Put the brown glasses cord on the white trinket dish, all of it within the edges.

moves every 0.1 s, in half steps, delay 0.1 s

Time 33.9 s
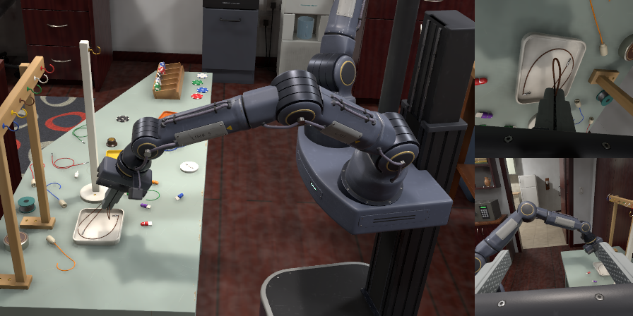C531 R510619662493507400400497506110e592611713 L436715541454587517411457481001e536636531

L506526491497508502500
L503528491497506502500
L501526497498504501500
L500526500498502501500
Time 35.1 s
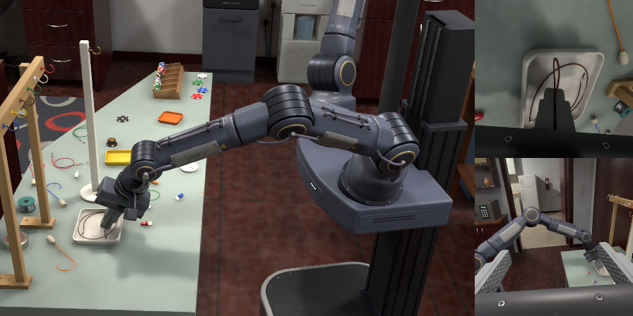C531 R510619662493507400400497506110e592611713 L434728542454587516411455488001e532644530

L487498513
L489498509500500500500
hold
L498498501
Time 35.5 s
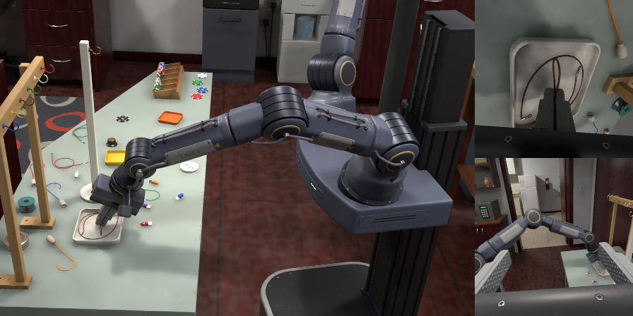C531 R510619662493507400400497506110e592611713 L431728544454587516411456488001e530646532

hold
hold
L500498500
L496496500500500500516
hold
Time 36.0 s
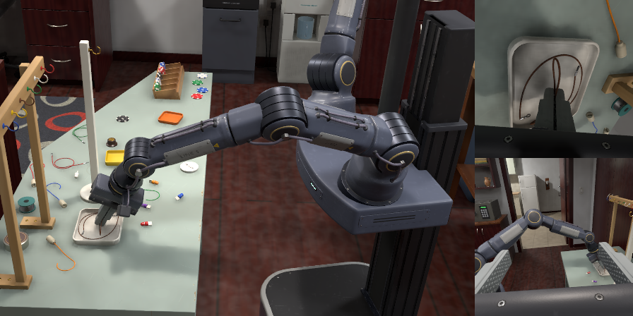C531 R510619662493507400400497506110e592611713 L430728544454587516411456488001e529646533

hold
hold
hold
hold
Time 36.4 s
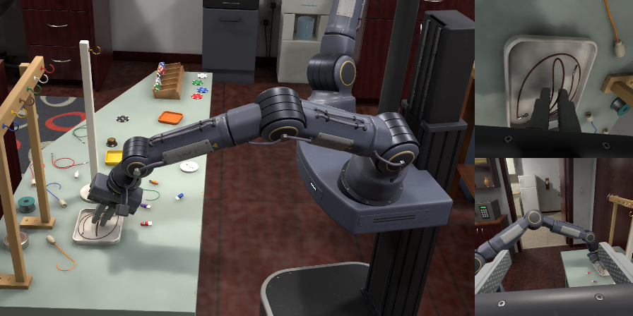C531 R510619662493507400400497506110e592611713 L430728544454587516411456488016e529647533

hold
L502498499
hold
hold
L502498499
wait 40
L502494499
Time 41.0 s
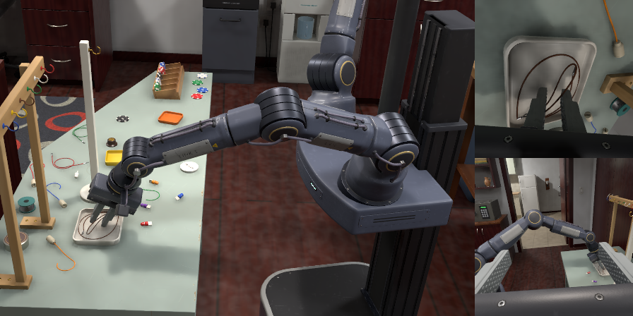C531 R510619662493507400400497506110e592611713 L430728544454587516411456488017e529647533

L502490499500500500503
L503482501
L503476501500500500506
L503468501
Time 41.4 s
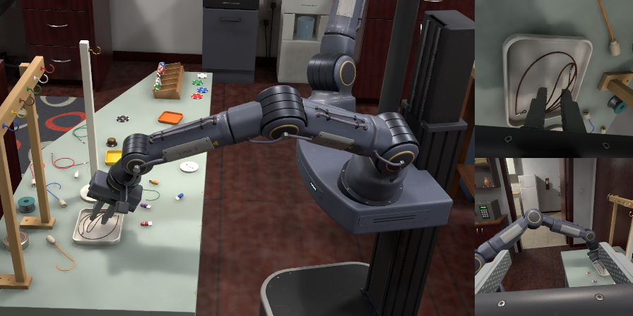C531 R510619662493507400400497506110e592611713 L430725544454588516411456488017e529646533

L503464501500500500510
L509460499
L513456499500500500514
L524454501
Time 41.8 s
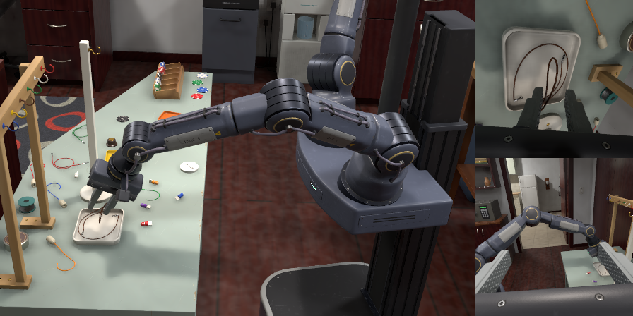C531 R510619662493507400400497506110e592611713 L431718544455588516411456488034e531642533

L534448502500500500515
L543442501
L546442501500500500513
L546442501
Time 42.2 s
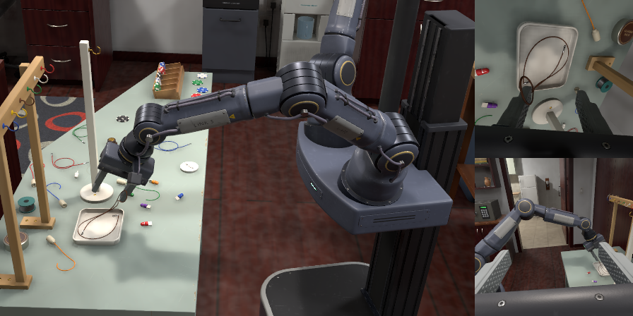C531 R510619662494507400400497506110e592611713 L438706544454587516411456488062e538633532

L542446502502500499507
L534454502
L529464500
L520476501
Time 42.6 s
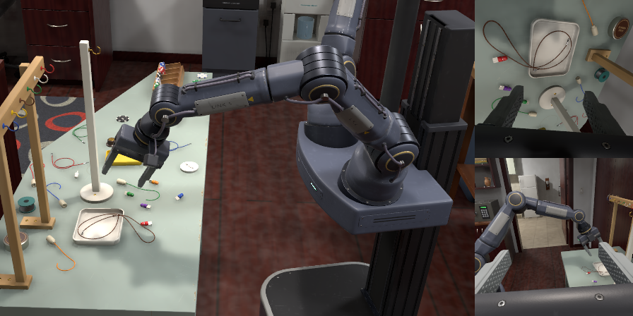C531 R510619662494507400400497506110e592611713 L446696545454587516411456488075e547624532

L513486501
L507492500
L504496500500502500503
L502498499
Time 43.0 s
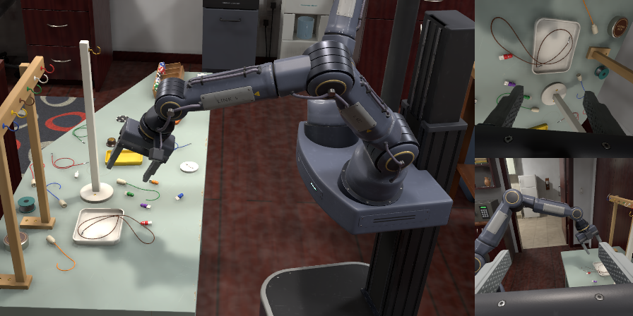C531 R510619662493507400400497506110e592611713 L448693545455588517411456488075e550621532

hold
hold
hold
hold
L503504498499496498481
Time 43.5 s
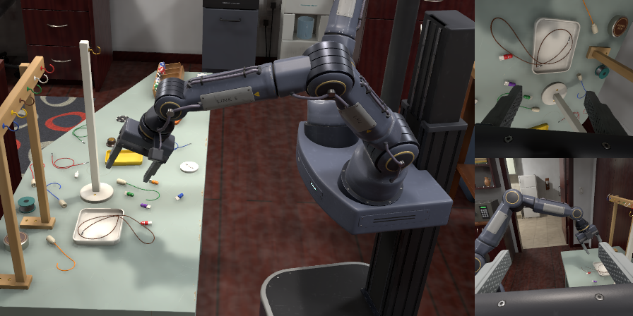C531 R510619662493507400400497506110e592611713 L448693545455588517411456489078e550621531

L508512497498494494474
L514522496498490489500
L519532493498486482465
L525542491497482476500
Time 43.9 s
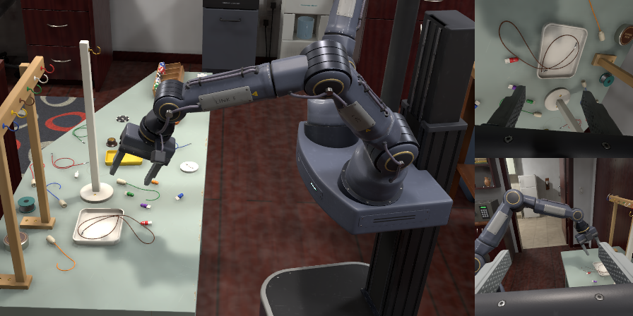C531 R510619662493507400400497506110e592611713 L450697544459590513409461484063e549621533

L527546490495480474479
L530548491495478474500e471512526
L530546491495478474491e469516525
L530548491496480472500e466522522
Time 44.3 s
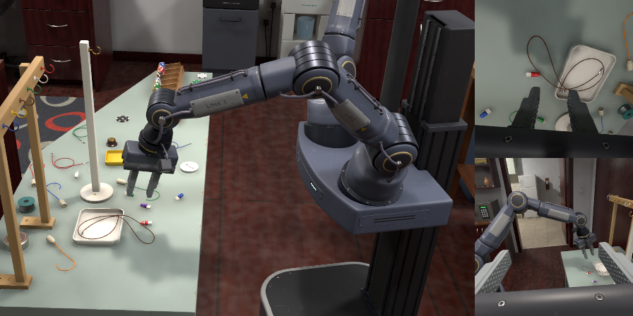C531 R510620662493507400400497506110e592611713 L455707542476597506407478471028e544623537

L528550489496480472491
L527550490495480474500
L525548494497480476500
L517544496497488485500
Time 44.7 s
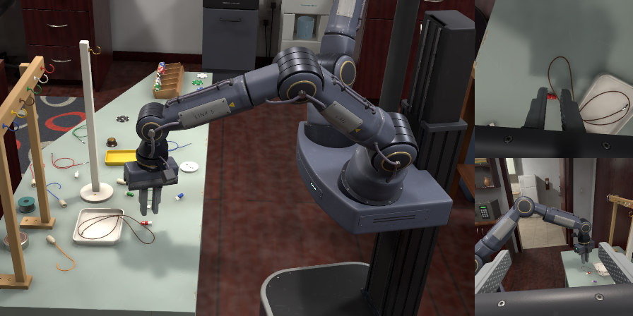C531 R510620662493507400400497506110e592611713 L461718540495600500410496457016e537629541

L508540497
L505532497
L503526498
L502516499
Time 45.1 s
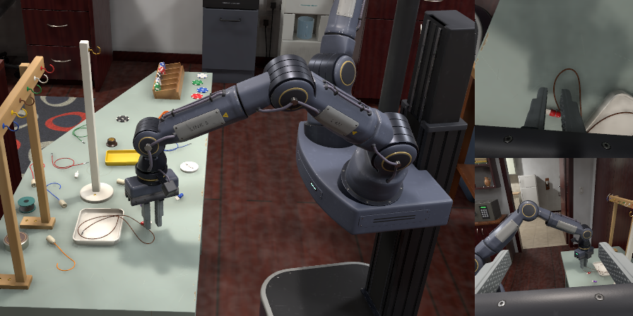C531 R510619662493507400400497506110e592611713 L462726540500600500411500454016e533633542

L500510500
hold
L503500501
hold
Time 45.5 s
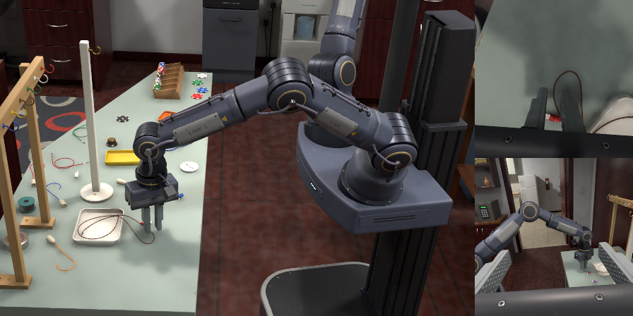C531 R510619662493507400400497506110e592611713 L462729540500600500411499454016e532634541

hold
hold
L502502499
L502508499
L502510499
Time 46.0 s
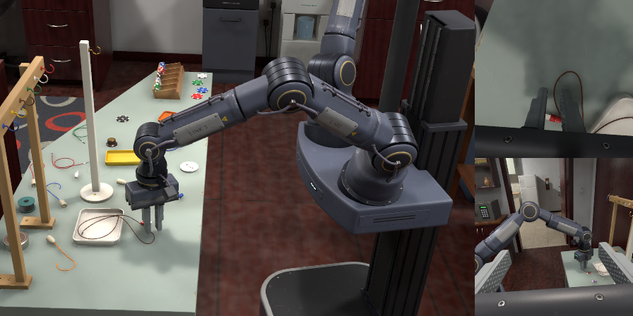C531 R510619662493507400400497506110e592611713 L462729540500600500411499454016e532634541

L502508499
L502506499
L503504501
L503504501
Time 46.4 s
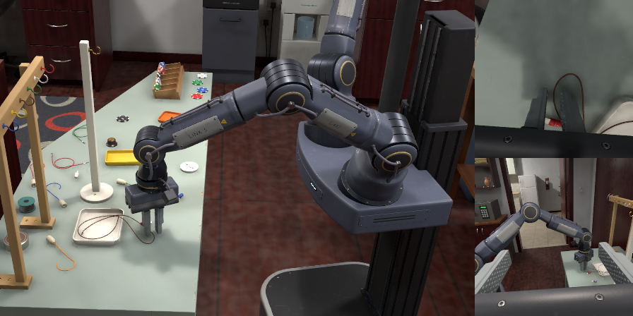C531 R510619662493507400400497506110e592611713 L462731540500600500411499454016e532635541

hold
L502502499
hold
L502502499
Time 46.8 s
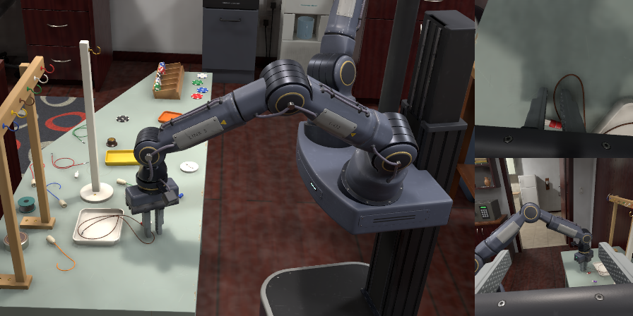C531 R510619662493507400400497506110e592611713 L462732540500600500411499454016e532636541

hold
L502502499
hold
L502498499
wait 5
L503500501500500500484
hold
hold
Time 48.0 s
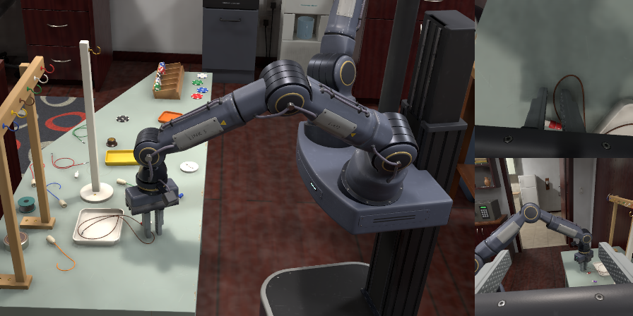C531 R510619662493507400400497506110e592611713 L462732540500600500411499454016e531636541

hold
hold
hold
hold
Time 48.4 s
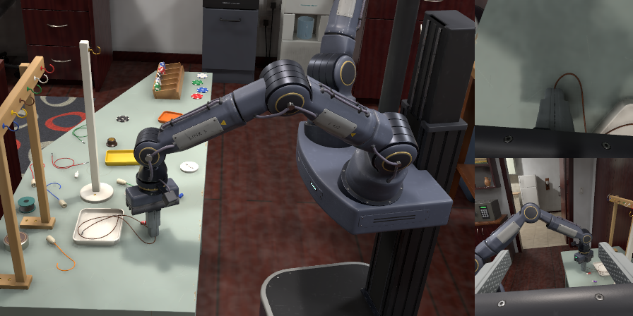C531 R510619662493507400400497506110e592611713 L462732540500600500411500454000e531636541

hold
L496490498501502502500
L491482497501504502500
L485476495499510503500
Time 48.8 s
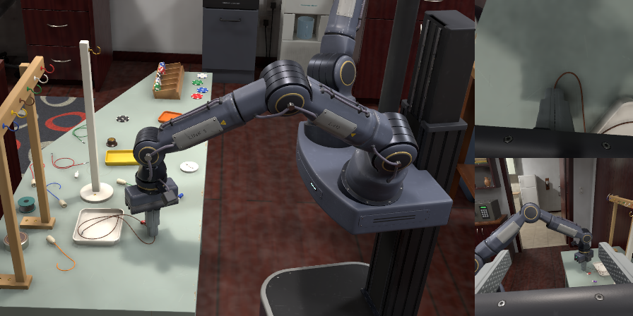C531 R510620662493507400400497506110e592611713 L462731540499600500411499455000e531636541

L480476494499514506500
L471478492498520508500
L466484491497526509500
L459488491496532512500
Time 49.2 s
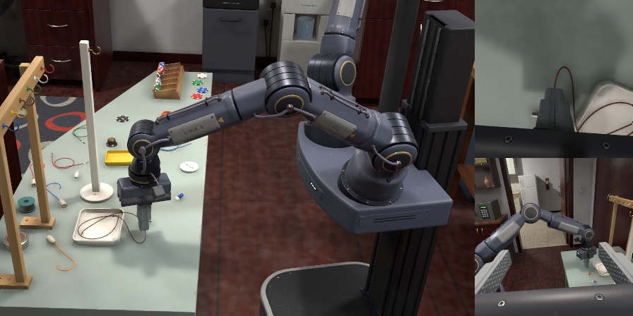C531 R510619662493507400400497506110e592611713 L456726538495600499406495467000e531636541

L455486489494536513500
L446486490492542517500
L439486490490548521500
L435488487486554523500
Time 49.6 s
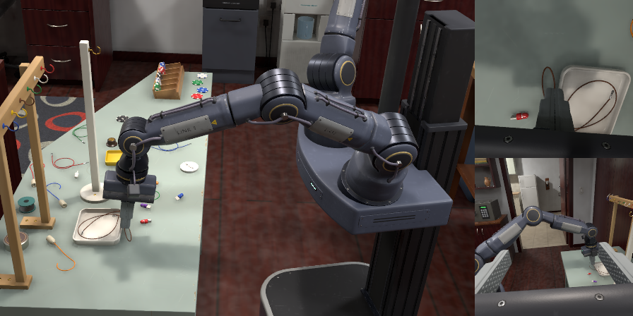C531 R510619662493507400400497506110e592611713 L445724536484599497401484495000e529640540

L438490488484554522500
L441490490482550521500
L452492493484542515500
L465496497486536511500
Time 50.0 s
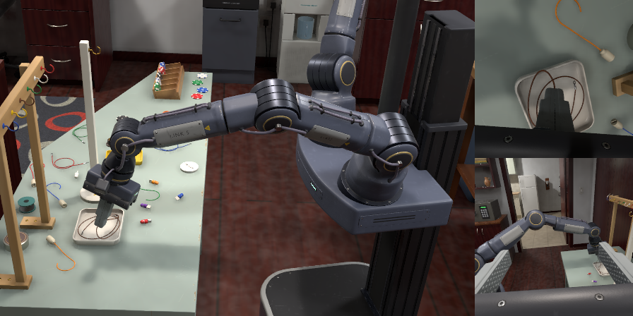C531 R510619662493507400400497506110e592611713 L432722534468595495411472535000e527646539

L476500499488530508500
L482504502489526505500
L484506505491522504500
L487508509492518503500
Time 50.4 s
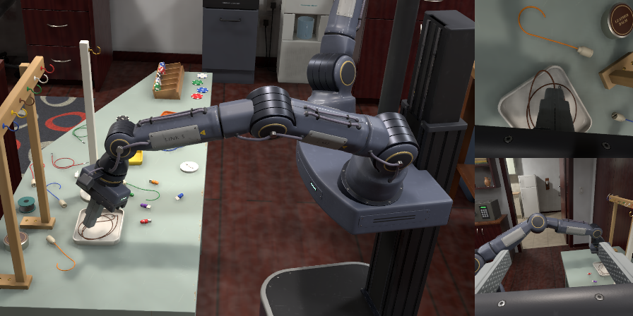C531 R510619662493507400400497506110e592611713 L426723534463593494422472556000e525650540

L490510511494516502500
L493510512494514502500
L495510510496510500500
L499510510
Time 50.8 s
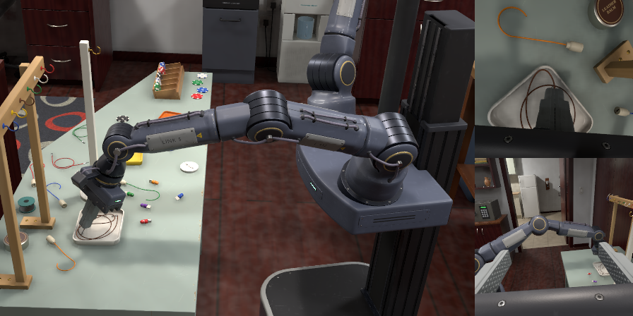C531 R510619662493507400400497506110e592611713 L424725536461592494429474566000e523653541

L504508507
L506508506502498499500
L509508506503494498500
L512508507505492497500
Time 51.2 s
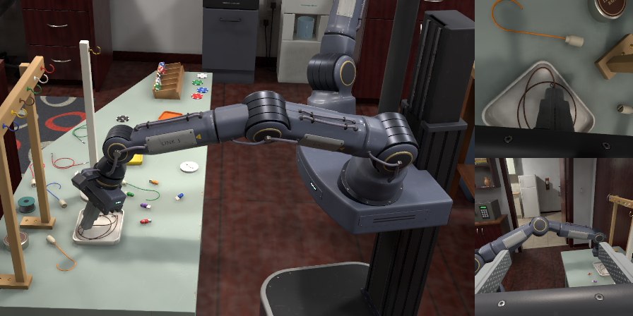C531 R510619662493507400400497506110e592611713 L424727538462592495429475566000e522654542

L513506506504492495500
L509504503502494496500
hold
hold
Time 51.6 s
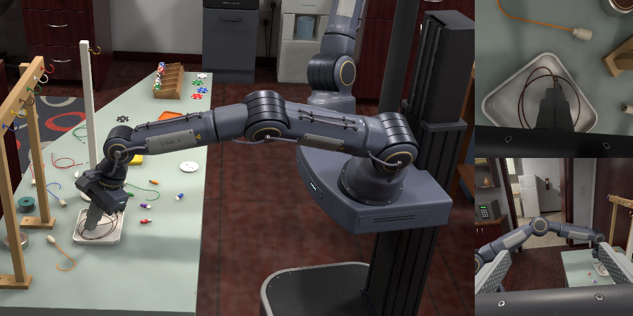C531 R510619662493507400400497506110e592611713 L426729539465593495425475562000e522654542

hold
L502498499500500500513
hold
hold
